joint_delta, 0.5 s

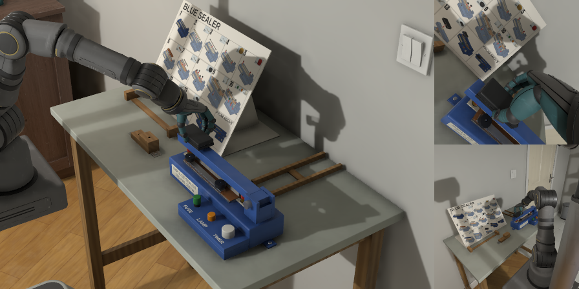R joints 50 14 4 96 39 47 -70, 448 -281 128, 6 -2 -100, 100 2 6, 38, tips 12 14 104, 17 64 105, 4 65 105. Torso joints 417. Base. Camera -274 -1526 1018, 45 71 -54, 85 -53 0

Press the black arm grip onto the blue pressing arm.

R498500500499499500503485t503528492i499482496m500489498 B500500500
